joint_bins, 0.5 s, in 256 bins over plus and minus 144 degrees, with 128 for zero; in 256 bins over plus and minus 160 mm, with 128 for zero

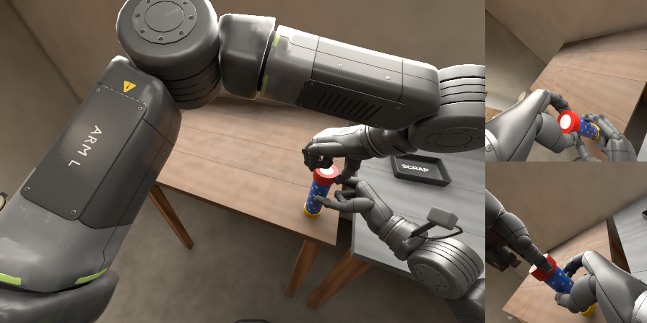R joints 33 40 -38 122 48 -28 81, 472 -13 100, 1 98 -21, 100 -1 2, 33, tips 16 22 124, 24 70 125, 7 69 125, -10 43 56, -22 42 51. L joints 128 -1 -105 88 97 -108 142, 473 -8 165, -1 2 -100, -48 -88 -1, 39, tips 16 -19 124, 24 -72 125, 6 -74 125, -10 -43 56, -22 -42 51. Torso joints 179. Base. Head 23 36. Camera 158 33 483, 63 31 -71, 38 -92 -7

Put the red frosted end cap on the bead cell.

128 128 128 128 128 128 128 47 128 128 128 128 128 128 128 128 128 128 128 128 128 128 128 128 142 131 146 111 148 94 64 127 128 128 128 128 128 128 128 128 128 128 128 128 128 128 129 128 128 128 128 128
